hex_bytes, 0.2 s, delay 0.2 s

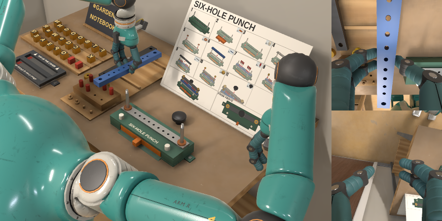R 230 696 666, 0 100 0, -86 0 51, 40, tips 0 -29 146, 12 28 146, -12 28 146. L -112 797 1178, 0 100 0, 68 0 -73, 21, tips 0 18 145, 12 -20 146, -12 -20 147. Base. Camera 909, 0 64 77, 100 -1 0

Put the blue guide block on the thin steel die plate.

800800800800800800AE28008008008008008008008008006AF95A7977FF7F9A51F31800800800800800800800800800800800800
